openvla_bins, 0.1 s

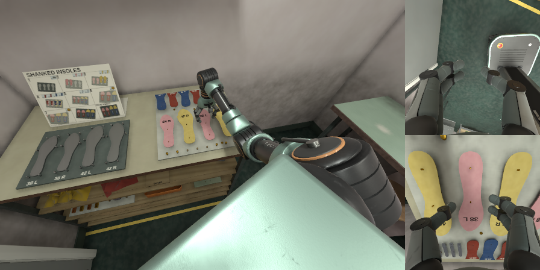R 21 -93 822, 0 61 79, -96 21 -17, 59, tips 0 -39 145, 12 37 147, -12 37 147. L -327 552 512, -9 69 72, 86 -31 40, 30, tips 0 24 145, 12 -23 147, -12 -23 147. Base. Head -36 52. Camera 1527, 0 -61 -79

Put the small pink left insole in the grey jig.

128 129 129 128 128 128 121 128 128 128 128 128 128 128 128 128 128 129 129 128 128 128 61 128 128 128 128 128 128 128 128 128 128 128 128 128 128
